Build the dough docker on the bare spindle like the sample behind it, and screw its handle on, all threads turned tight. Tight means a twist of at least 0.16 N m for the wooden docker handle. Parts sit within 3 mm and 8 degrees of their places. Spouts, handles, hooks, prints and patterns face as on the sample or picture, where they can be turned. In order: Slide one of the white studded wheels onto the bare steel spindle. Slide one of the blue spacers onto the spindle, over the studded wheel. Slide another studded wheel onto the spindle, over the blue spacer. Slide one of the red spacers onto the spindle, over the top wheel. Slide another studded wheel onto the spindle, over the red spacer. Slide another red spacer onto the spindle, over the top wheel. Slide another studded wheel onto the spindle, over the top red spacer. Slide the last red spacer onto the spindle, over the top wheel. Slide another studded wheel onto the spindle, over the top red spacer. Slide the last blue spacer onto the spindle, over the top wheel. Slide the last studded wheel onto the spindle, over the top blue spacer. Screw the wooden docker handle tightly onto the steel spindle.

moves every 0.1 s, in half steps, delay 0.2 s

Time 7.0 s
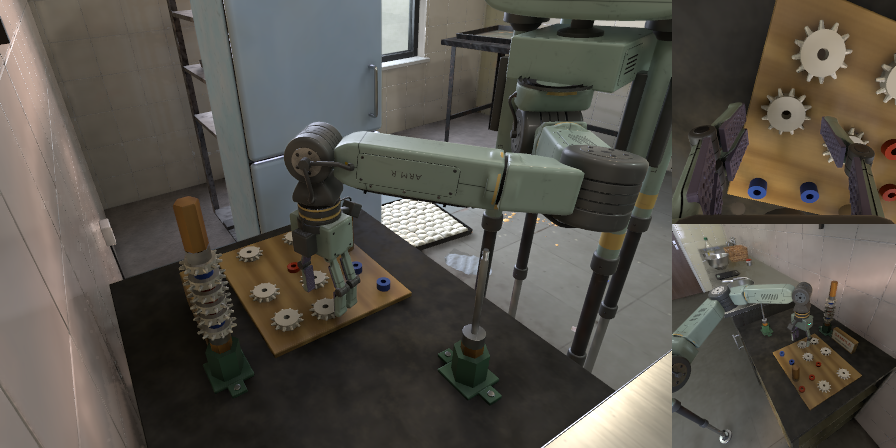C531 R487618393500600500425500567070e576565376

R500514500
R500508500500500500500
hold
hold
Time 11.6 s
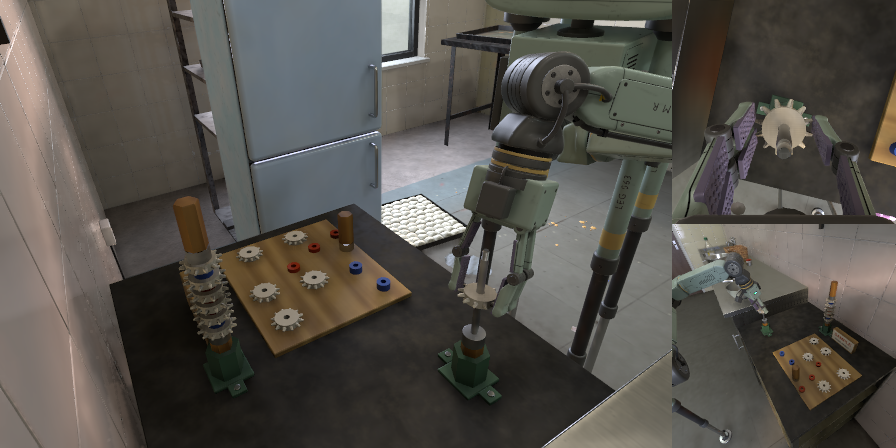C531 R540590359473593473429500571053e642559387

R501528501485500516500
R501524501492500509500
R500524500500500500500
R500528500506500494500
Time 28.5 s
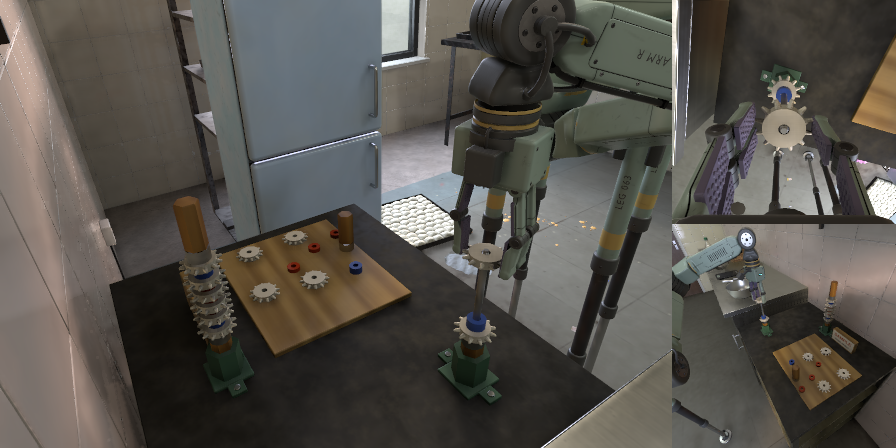C531 R539576359500600500427500568053e621543383

R500560500
R500560500e513522495
R500556500
R501544501
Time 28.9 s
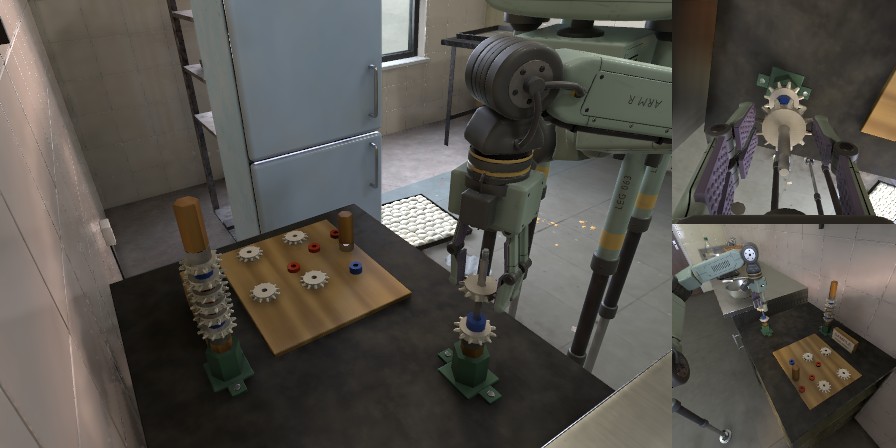C531 R539589359500600500427500568053e624549381

R500528500500500500510
R500514500500500500509
hold
hold
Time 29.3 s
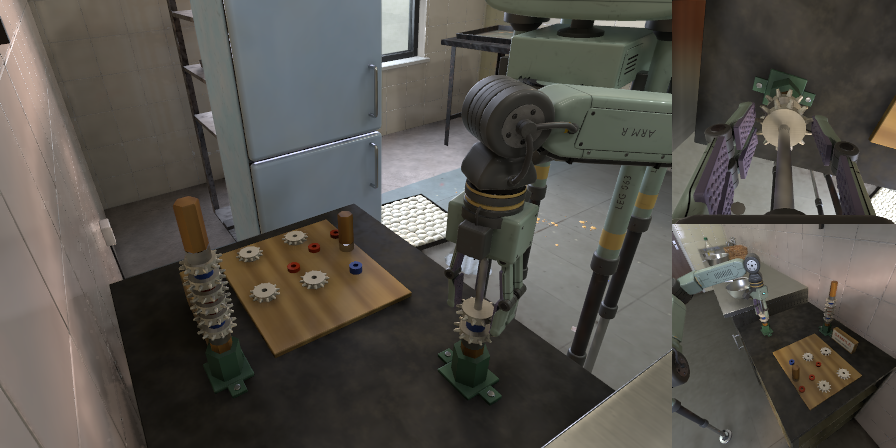C531 R539596359500600500427500568058e625552381

hold
hold
R500488500
R500470500
R500444500
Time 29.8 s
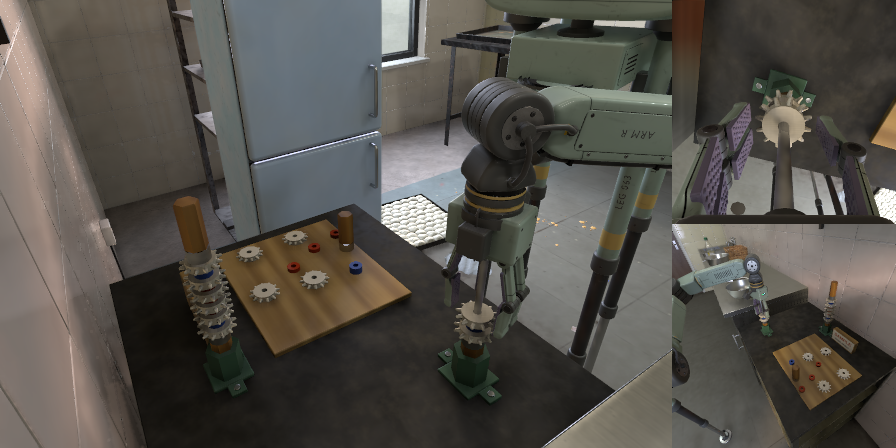C531 R539595359500600500426500568062e625551381

R500422500
R500406500
R499402501
R493410513500504500500
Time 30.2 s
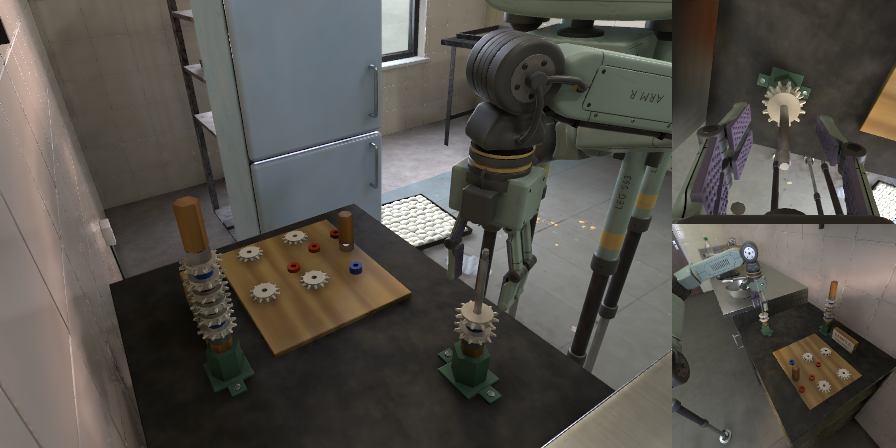C531 R539579359500600500426500568062e622544383

R484434529500508500500
R466460553500514500500
R454486575500522500500e469480504
R446504586500524500500
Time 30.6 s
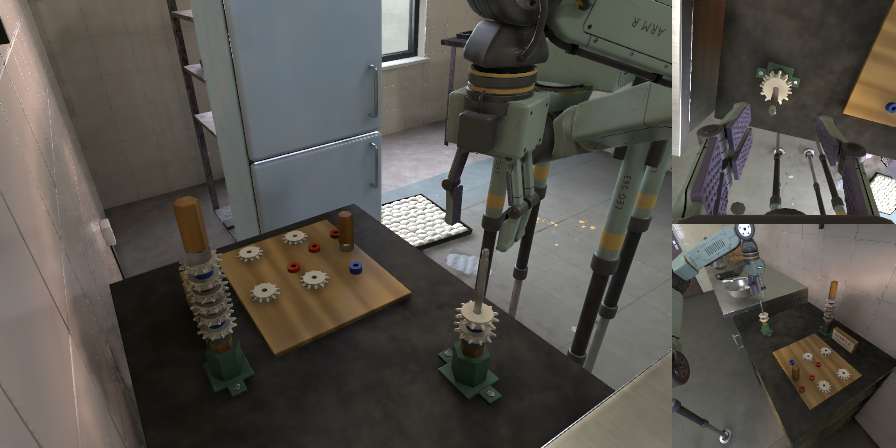C531 R535564365499600500431500572062e617537384

R441516588500524500479
R439526585501522499500
R439532585501522499500
R437536584501520501500e446502493
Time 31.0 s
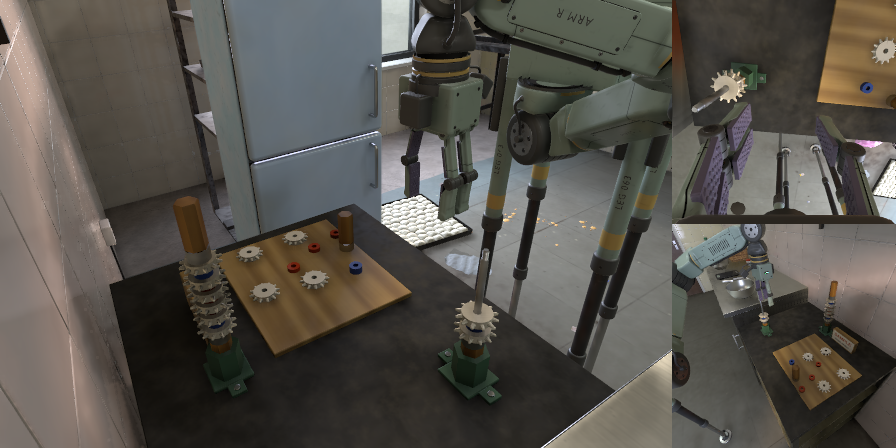C531 R523567384500600500444501583055e608536384

R438540582501520501500e443502496
R440540578501518501500e439504497
R440540578501518501500e434506500
R438540579500520500500e425512501
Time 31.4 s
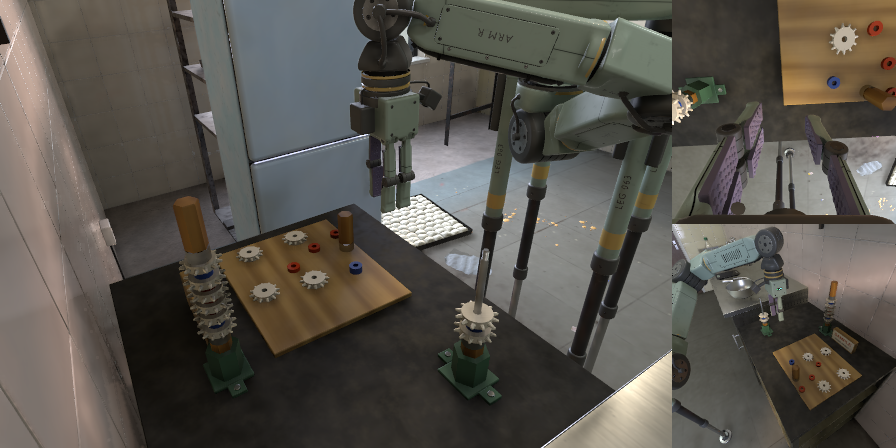C531 R510575402500600500457500590041e595536383

R438540579500520500500e414536495
R438540579501518501500e412538499
R438544579501518501500
R441548577500518503500
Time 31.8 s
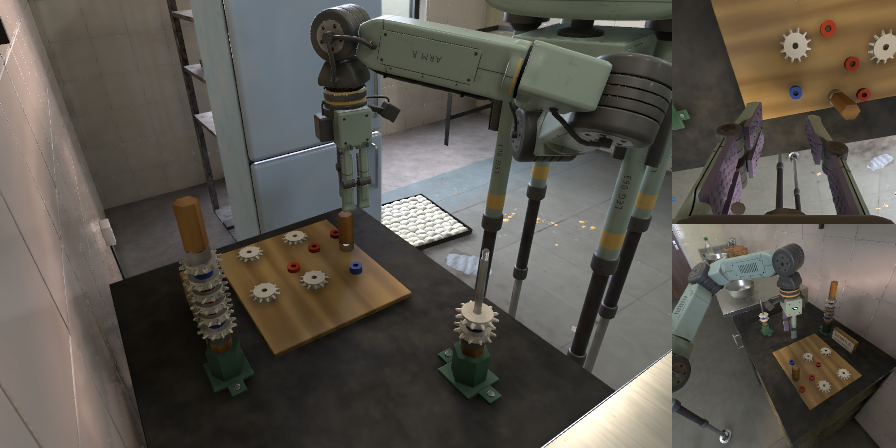C531 R496584419501600500471500596041e577541383

R445554572500518503500
R451568564501520501500
R460580551500518500500
R473586535501516501500
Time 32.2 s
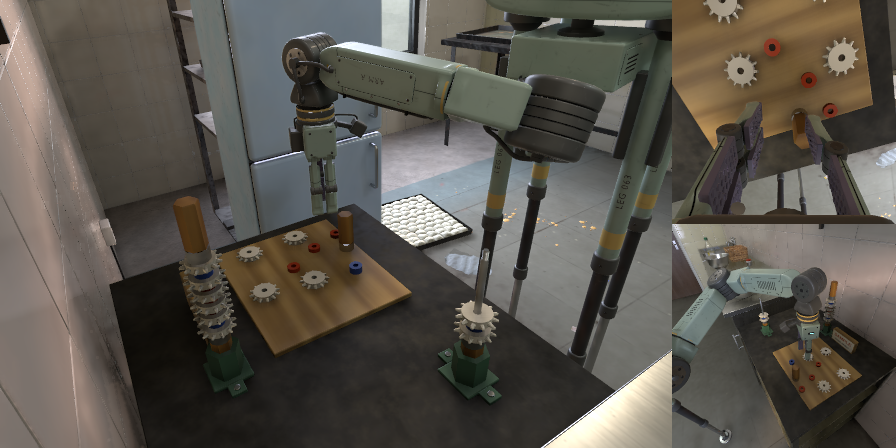C531 R484596435500600500485500599041e560546387

R484580520501514501500
R495560509
R499538504499504501500
R500518500
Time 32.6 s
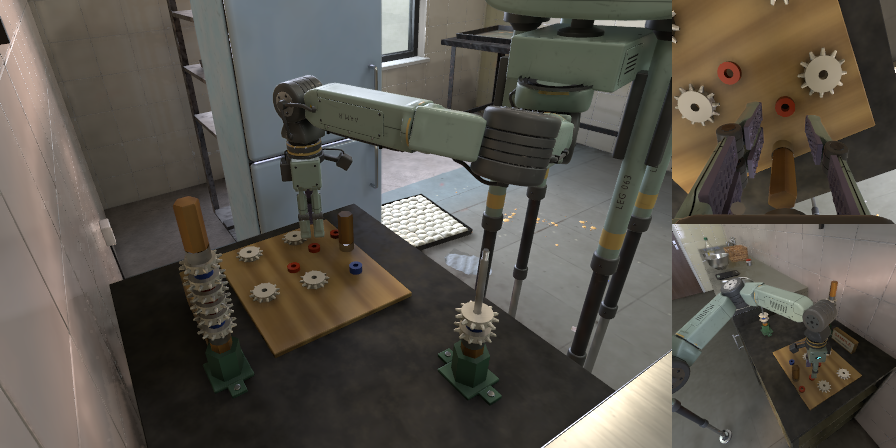C531 R480613440501600500495500600041e553555388

hold
hold
hold
R499512499
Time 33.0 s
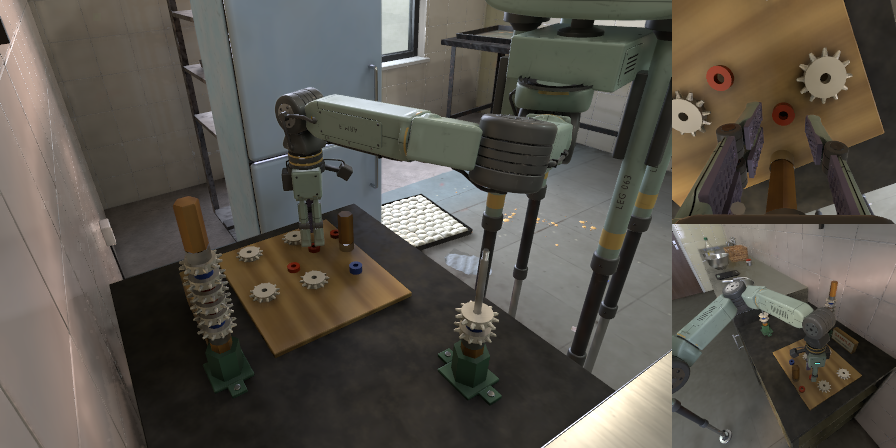C531 R480615440500600499496501600041e553556387

R499524499
R501530499
R501526499500500500478
R500516500
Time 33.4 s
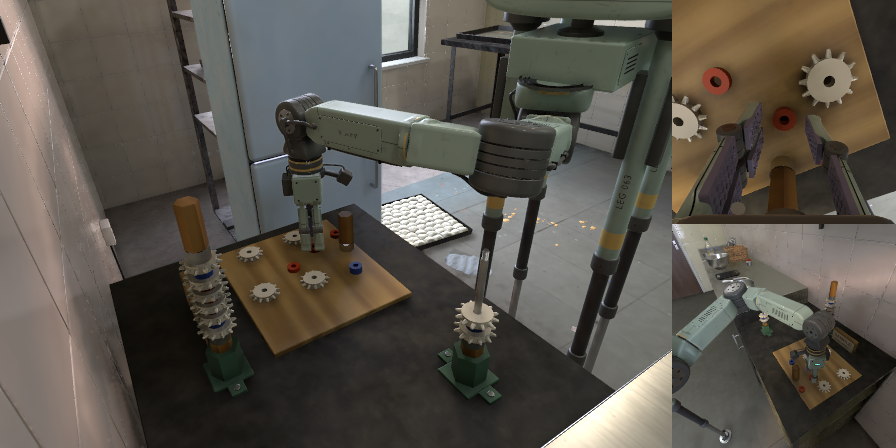C531 R480619440500600499496501600041e553558387

R500508500
hold
hold
R500500500
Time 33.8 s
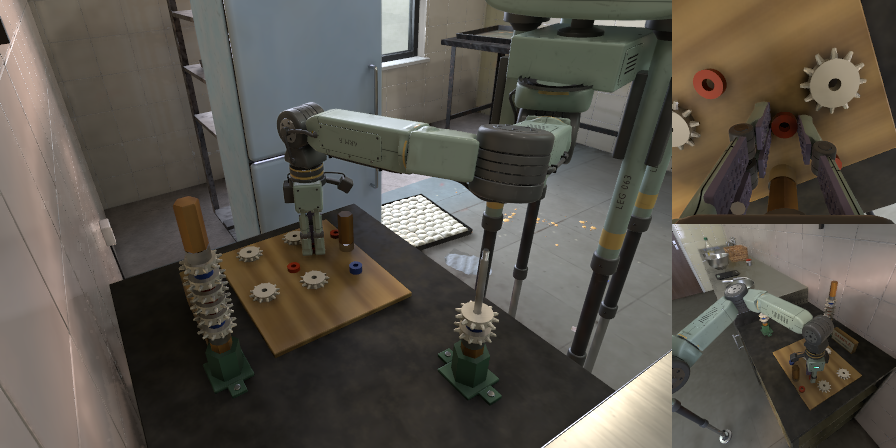C531 R480622440500600499496501600023e553559387

hold
R500498500500500500495
R500488500
R500474500
R501448499
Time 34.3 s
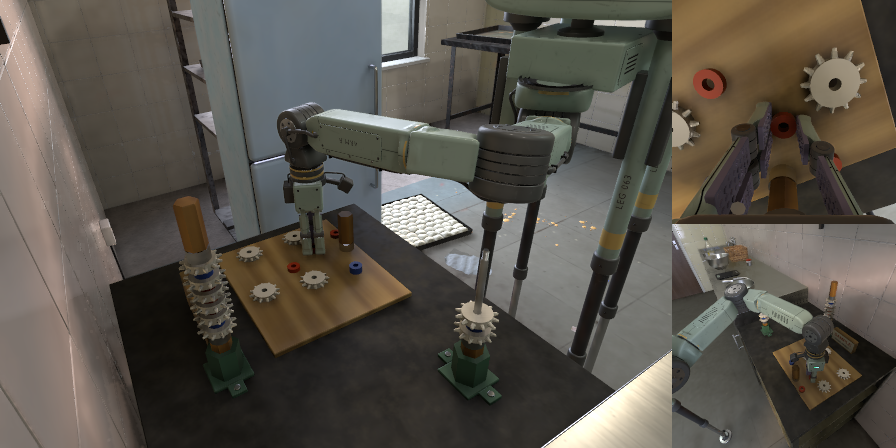C531 R480621440500600499496501600023e553558387

R503424494
R511408486501496499500
R519404477501492499500
R530408462500488500500
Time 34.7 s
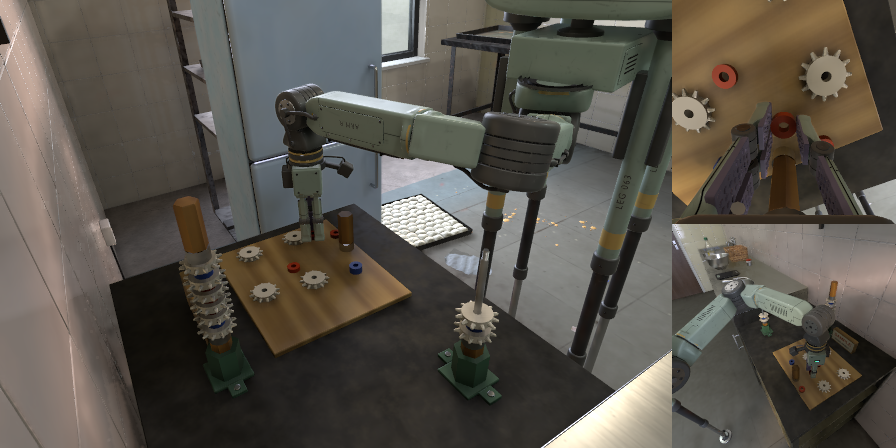C531 R481609439500600500495500600023e555552387

R538418448500486500500
R548434435500482500500e569466485
R555450428501480499500
R557458425500480497500
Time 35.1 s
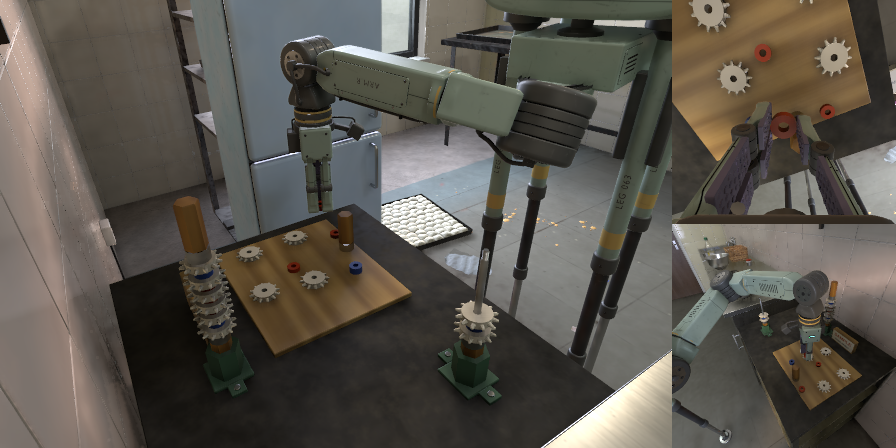C531 R488589430499600500486500599023e568544385

R559464421499478499500
R560464419499478499500
R562464421500478500500
R560466422500478500500
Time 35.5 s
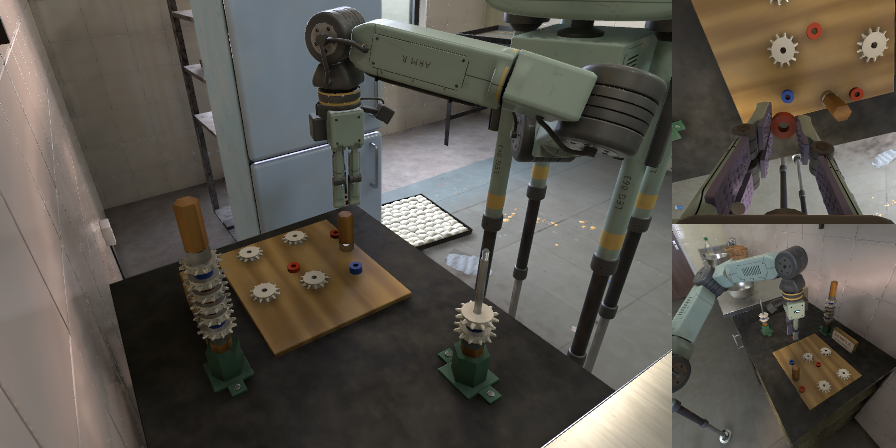C531 R500580413499600500470500595023e585541381

R559466421500478497500e568488501
R559466421500478497500
R560466419499476499500
R562468418499476499500
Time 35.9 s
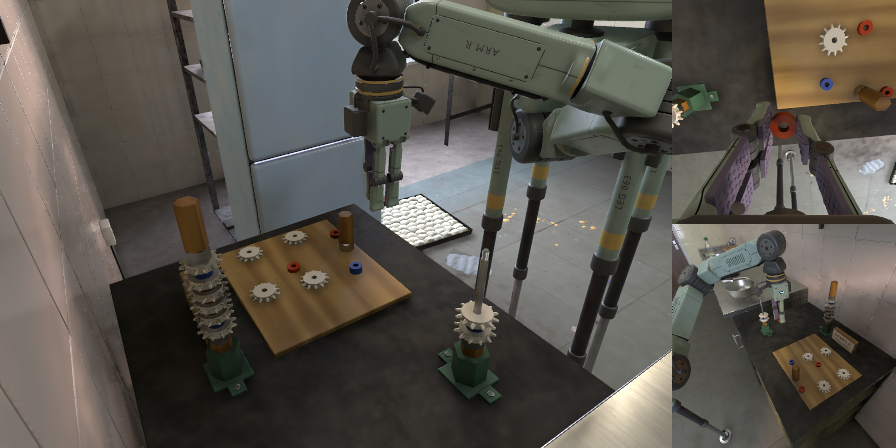C531 R513573396500600501455499589023e600540381

R560474416499478499500
R559482415500478500500
R557490414500476500500
R553500418499478499500e540502507
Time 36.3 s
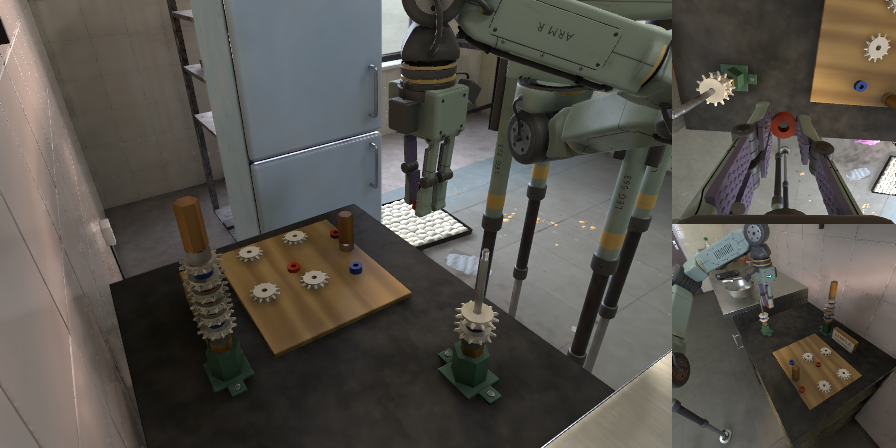C531 R527566378500600500440500580023e611541382

R546508428499480499500
R533508448499486499500
R518506467499492499500
R508504486
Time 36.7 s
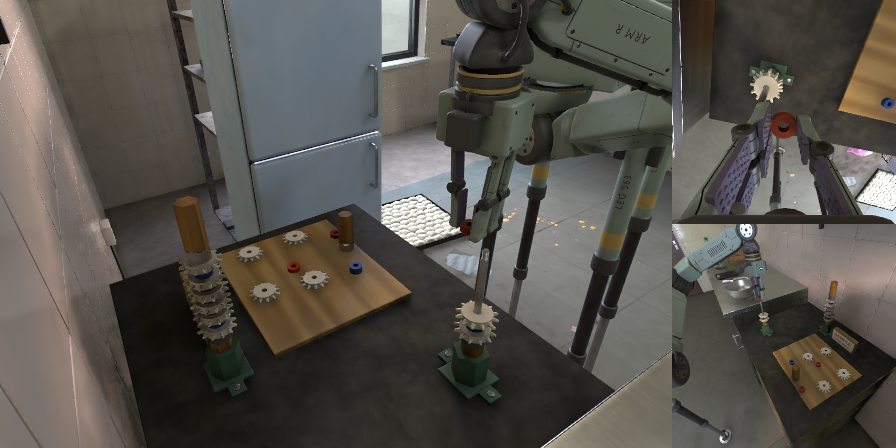C531 R537567362500600501428499569023e618542383

hold
R500500500
hold
R500502500
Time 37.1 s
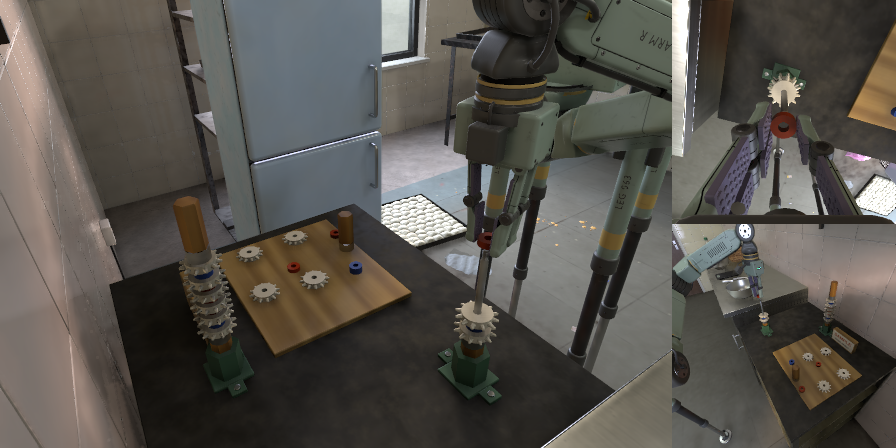C531 R539567359500600500427500568023e618542383

R500512500
R500522500
R500532500
R500540500
R499554501
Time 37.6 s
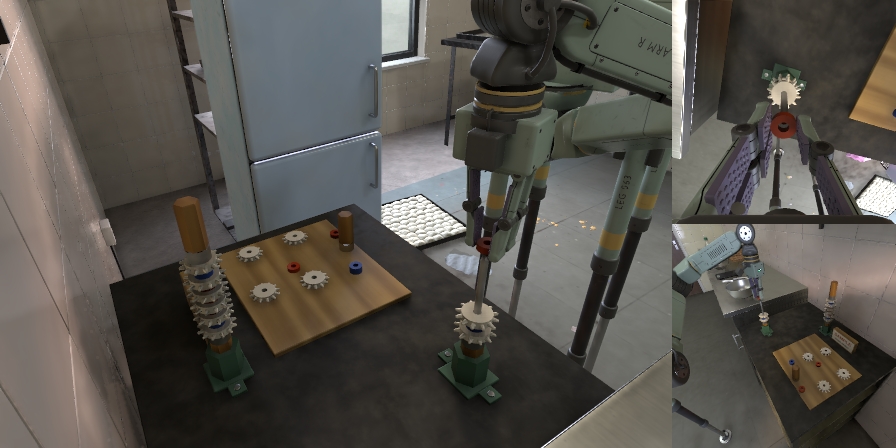C531 R539570359501600500427500568023e619544382

R499564501
R500568500
R500566500
R500554500e513518498
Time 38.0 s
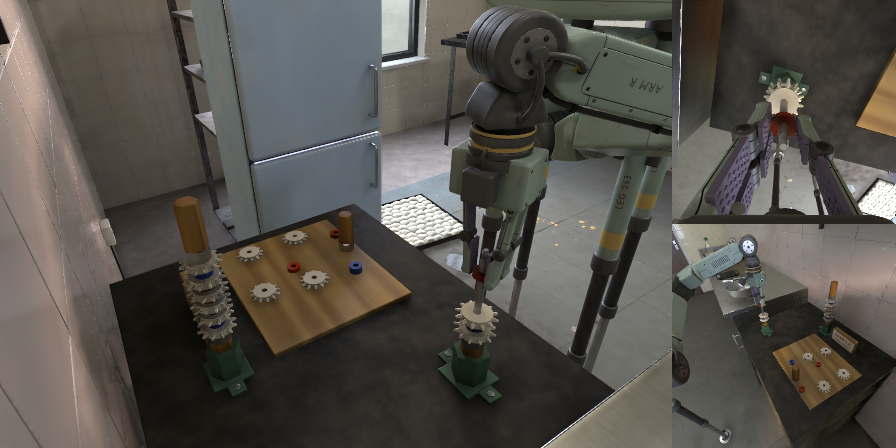C531 R539583359501600500427500568023e622551380

R500536500499498501510e513500504
R500516500499498501509e507494504
R500504500500500500500e501496501
hold
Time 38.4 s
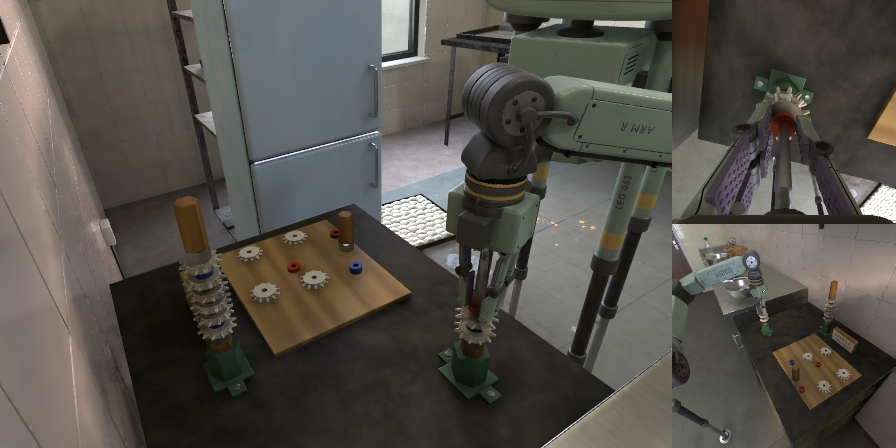C531 R539593359500600500426500567026e624553380

hold
hold
hold
hold
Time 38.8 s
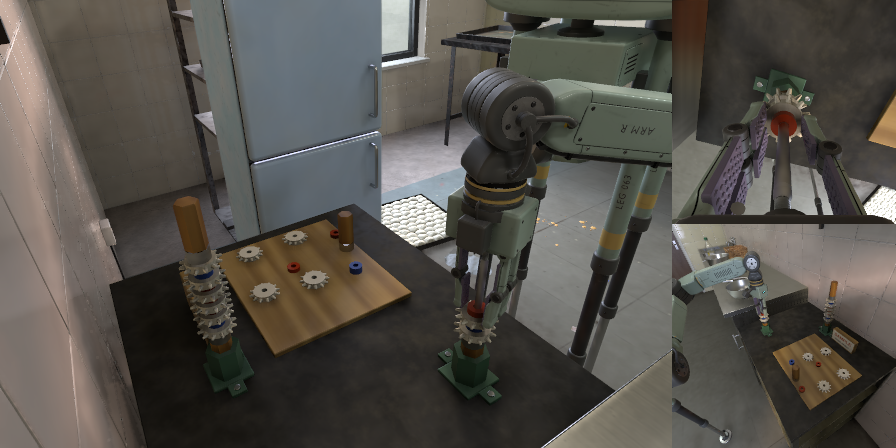C531 R539593359500600500426500568032e624552380

hold
R500486500500500500538
R500470500
R500444500
R500422500
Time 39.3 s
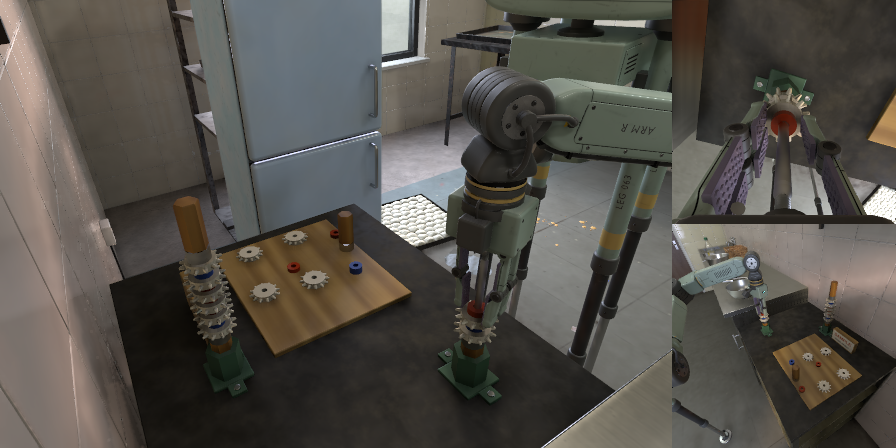C531 R539591359500600500426500568034e624551380

R500404500
R497402506
R489420520500496500500
R476444537500490500500
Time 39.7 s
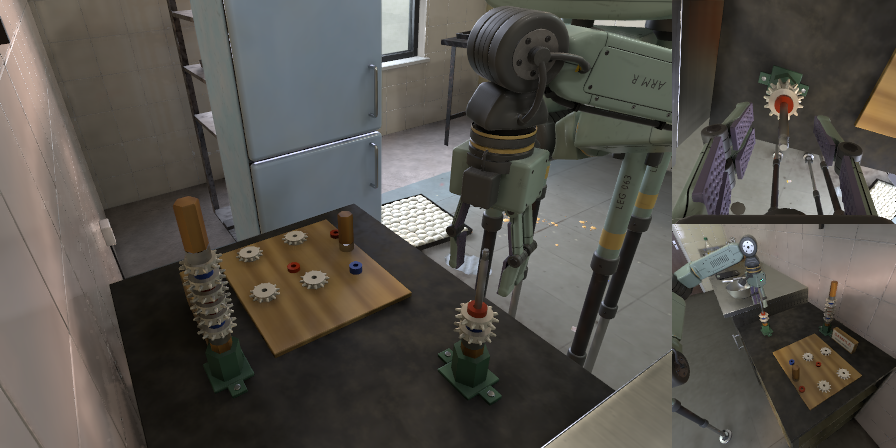C531 R539574359500600500426500568066e620542383

R461474562500484500500
R446498581500480500500e471470511
R437518581500478500500
R433532574500478500500
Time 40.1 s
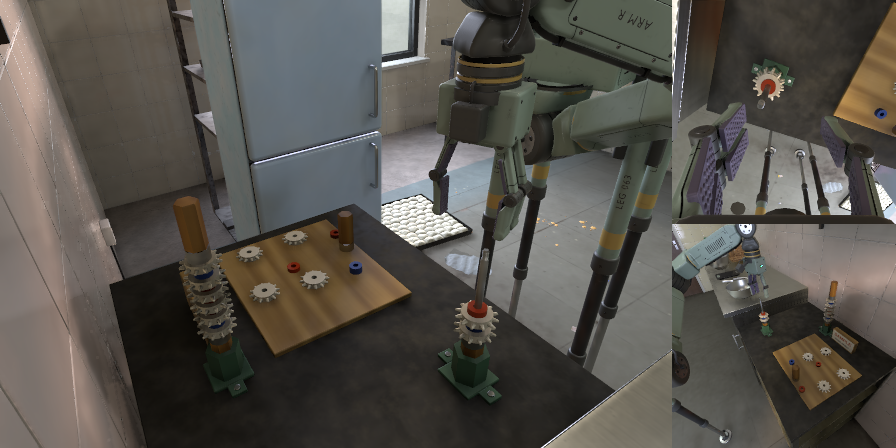C531 R532564369500600500421500561070e614535385

R427544568501480501500e444510486
R425552564501480501500e434526479
R427556560501480501500
R428556556501482501500
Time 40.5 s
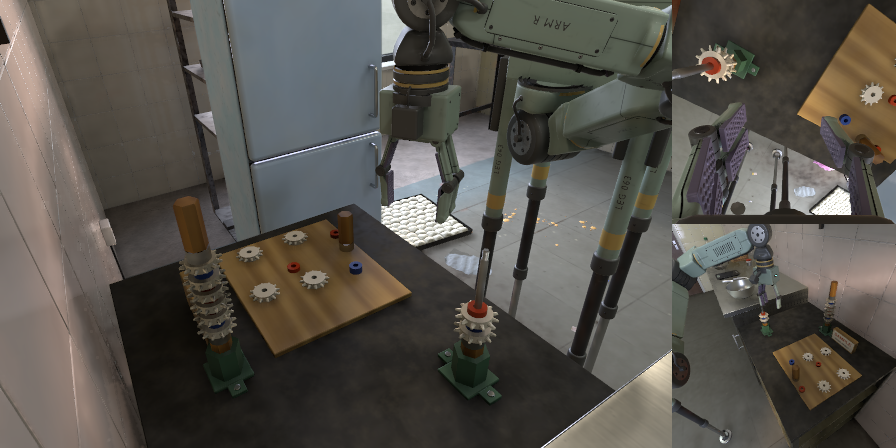C531 R517571385500600499412500547070e602536383

R427556557500482500500e428522492
R428556556500482500500e422536489
R426560554501482501500e424532496
R431562553500482503500e429522505
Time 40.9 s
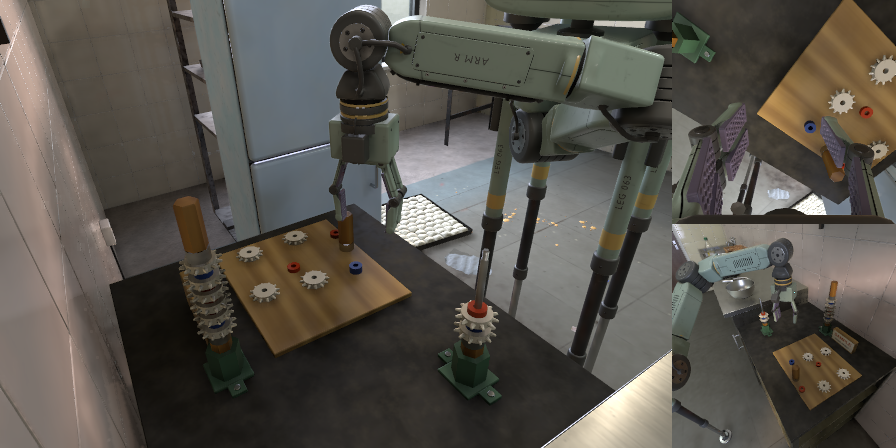C531 R501584398501600500406501534070e586541381

R435570551500482503500
R442578544499482501500
R457582531500482500500
R472578521501486501500
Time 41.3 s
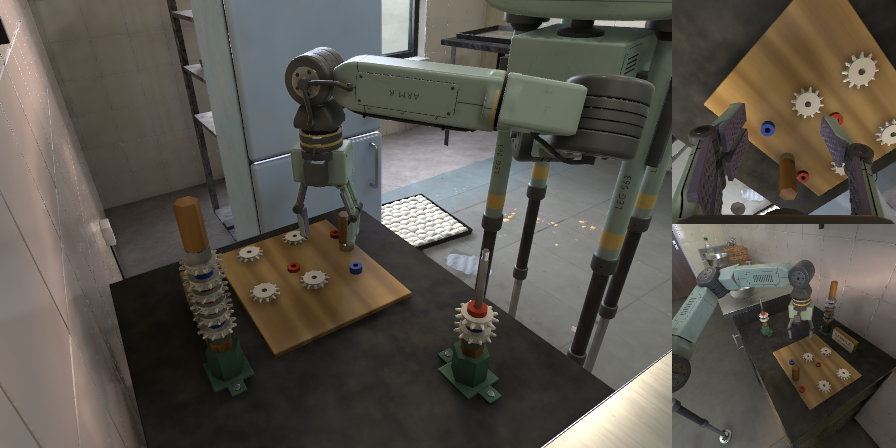C531 R487598409500600500402500521070e571546383

R486562509500490503500
R496538504
R499516501500498500500
R500504500
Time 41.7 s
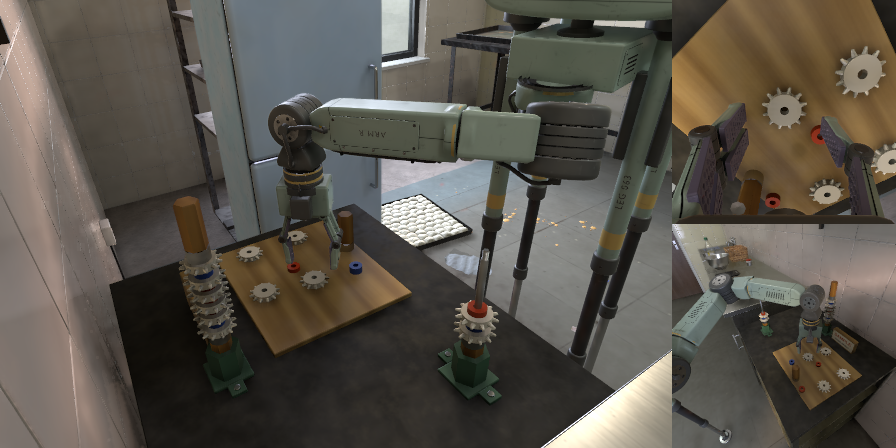C531 R481613413500600500401500512070e566551382

hold
hold
hold
R501506499
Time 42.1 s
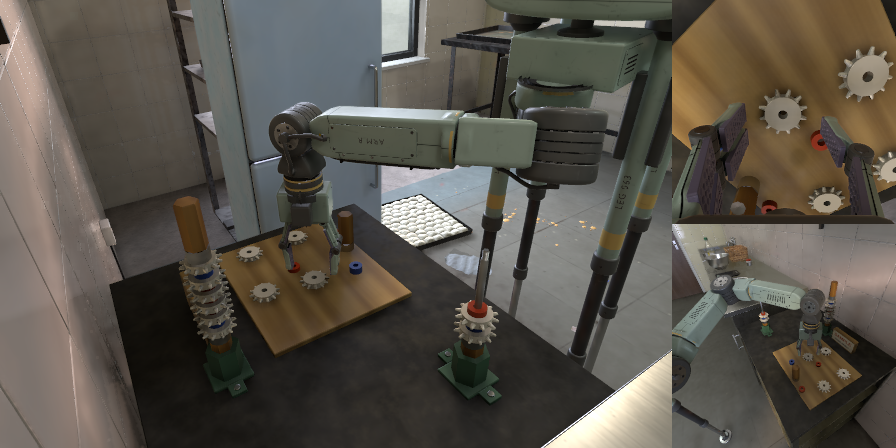C531 R481614413500600500401500511070e566552382

R501514499
R500526500
R499532499
R499530499
R500520500500500500479
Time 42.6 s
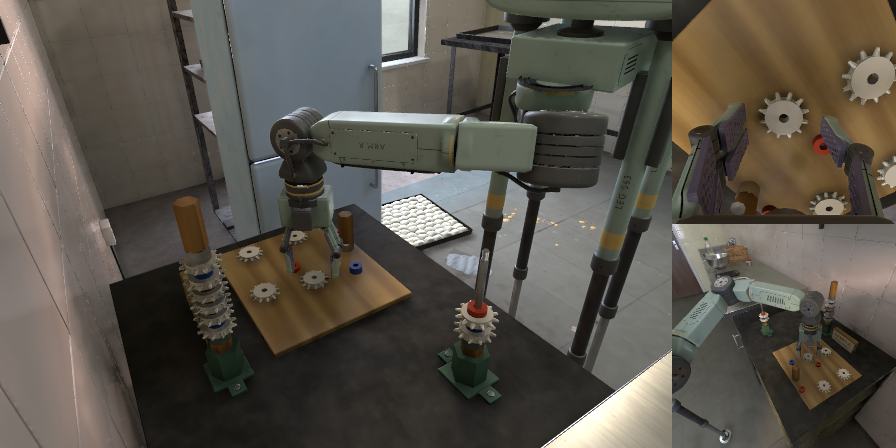C531 R481618413500600500401500511070e566554382

R501510501
hold
hold
hold
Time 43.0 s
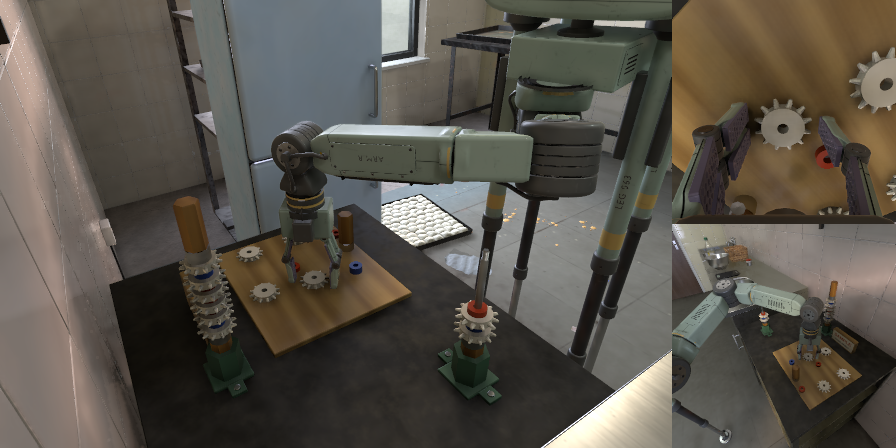C531 R481622413501600500401501511059e566555381

hold
R500488500
R500472500500500500495
R504446496
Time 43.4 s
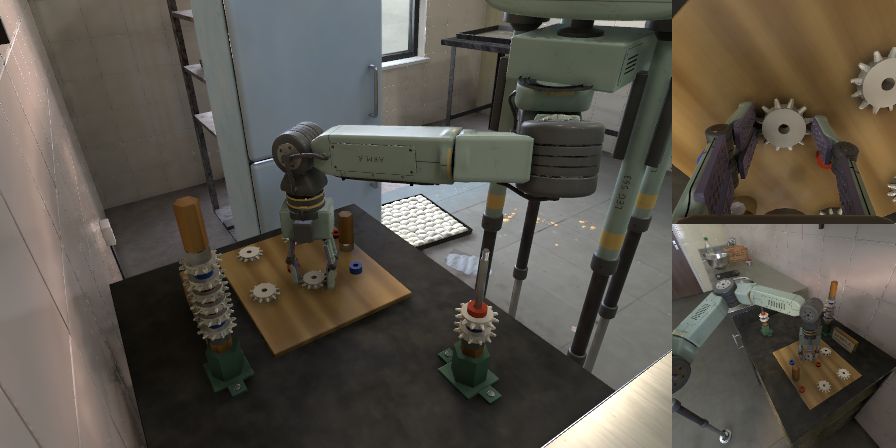C531 R481622413501600500401501511053e566555381

R511426491500502500500
R524412481500508500500
R537410469500512500500
R550418459500514500500
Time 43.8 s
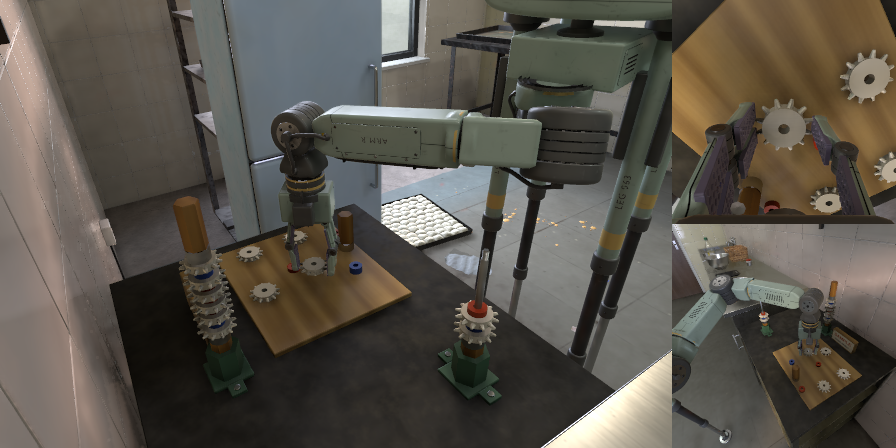C531 R483609412500600500401500513053e570548382

R561426453501518499500
R567434447501520499500
R569440444500522500500
R571446443499522499500
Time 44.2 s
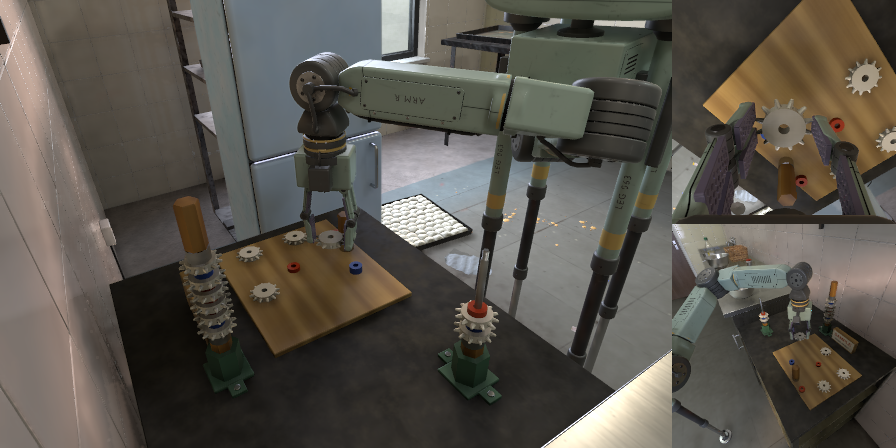C531 R495591403500600500403499525053e584543381

R572446444500522497500
R571444443500522497500
R572444442500522500500
R571450440500522500500e558494506
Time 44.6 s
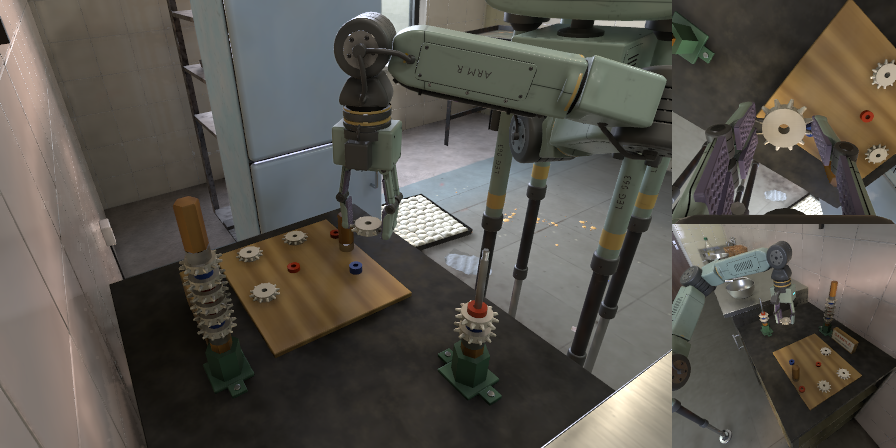C531 R510579391500600500408500540053e598542380

R572454436500522497500
R569464430500522497500
R567476423499522499500e550498509
R559492423500520500500e547490514
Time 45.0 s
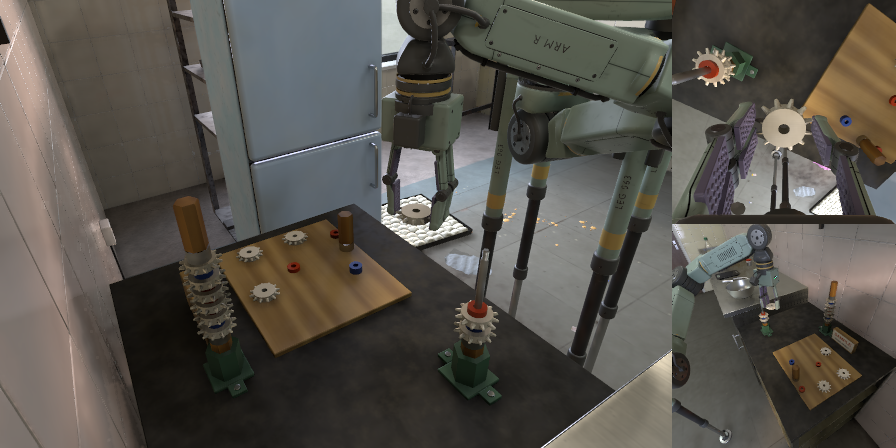C531 R525568377500600500416500555053e610542381

R549502428499516499500e536498509
R533508448499512499500e518508501
R520508467499508499500
R508504486
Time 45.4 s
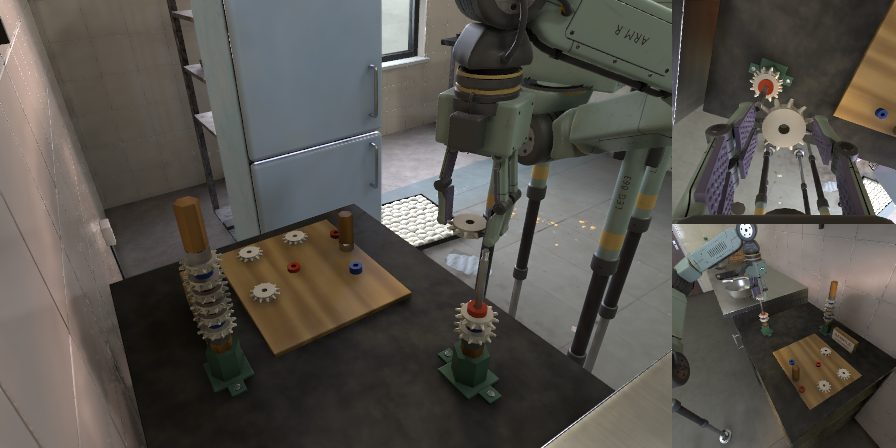C531 R537567362500600500425500566053e618542382

hold
hold
hold
R500510500
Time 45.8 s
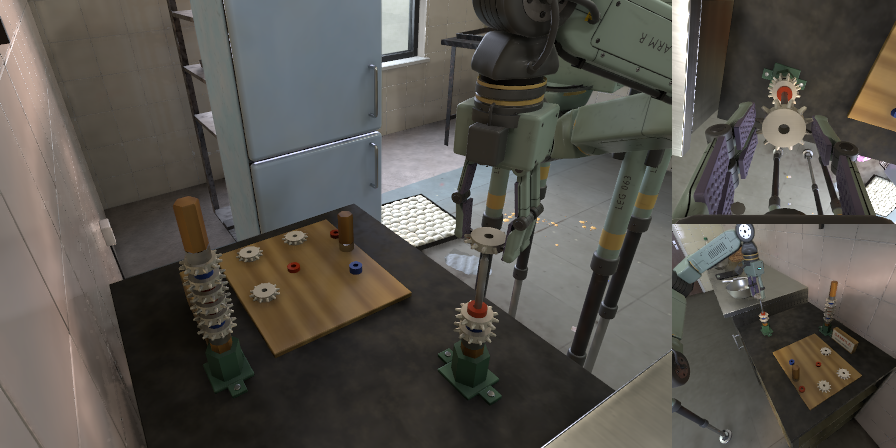C531 R539567359500600500426500568053e618543382

R500520500
R500530500
R500538500
R500548500
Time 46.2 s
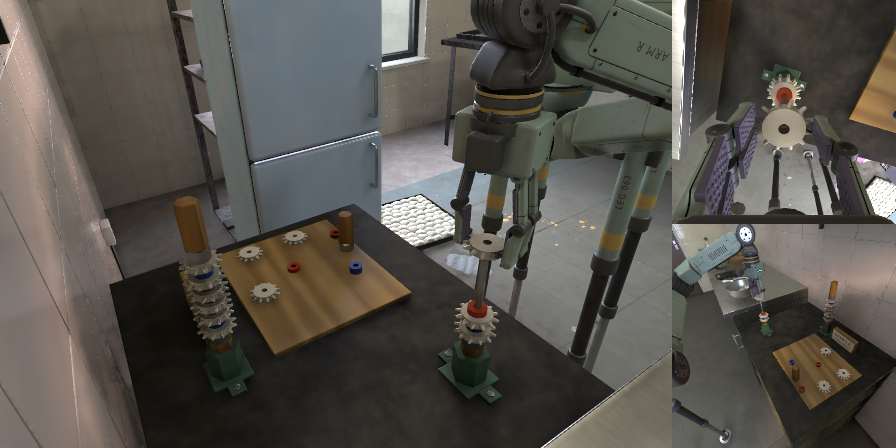C531 R539571359500600500426500568053e619545382

R500558500
R500564500e520508502
R500562500e521498507
R500548500e516504504
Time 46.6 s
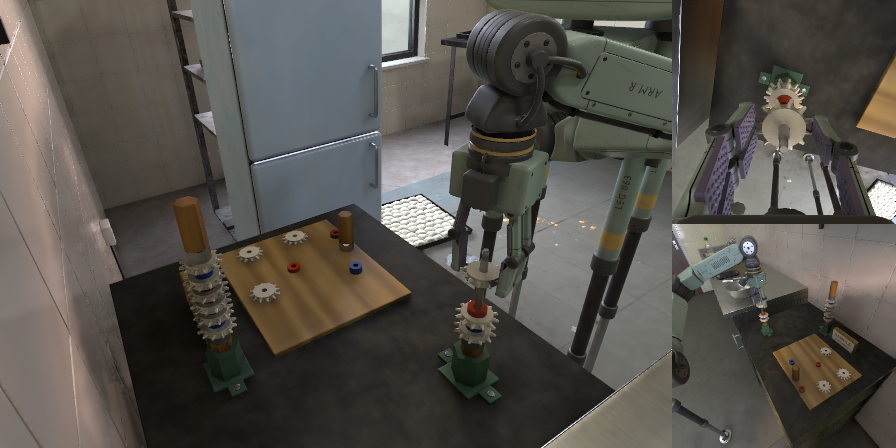C531 R539584359501600500426500568053e622549381

R500532500500500503510
R500516500500500500509
R500504500500500500500
hold
